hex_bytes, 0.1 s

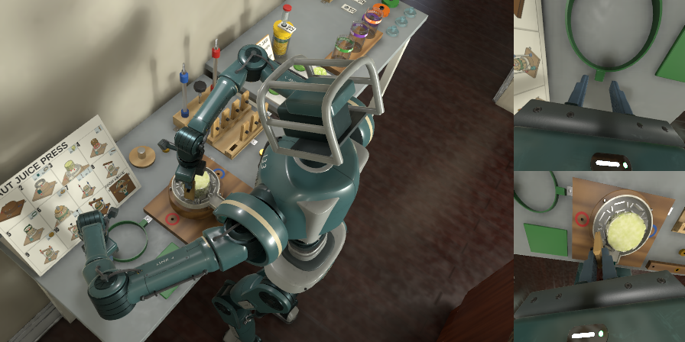R -72 1191 759, 0 100 1, 25 -1 97, 11. L -318 1346 581, -1 100 1, 80 1 -60, 39. Base. Camera 1395, 9 82 56, 99 -11 0

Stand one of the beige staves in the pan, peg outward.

8068138108057F37FFEFF800800800800800800A45800800800
